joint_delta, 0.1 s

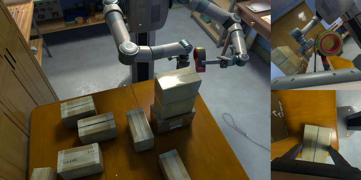R joints 84 3 -98 100 -97 82 22, 486 107 108, 0 0 -100, -97 23 0, 104. L joints 29 61 -45 90 -24 81 -133, 473 267 197, -19 -98 0, -84 16 -52, 3. Torso joints 708. Base. Camera 1307 -360 1085, -63 12 -77, 24 97 -4

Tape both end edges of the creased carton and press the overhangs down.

R500500500500500500500497 L489490500486495492486497 B500500500
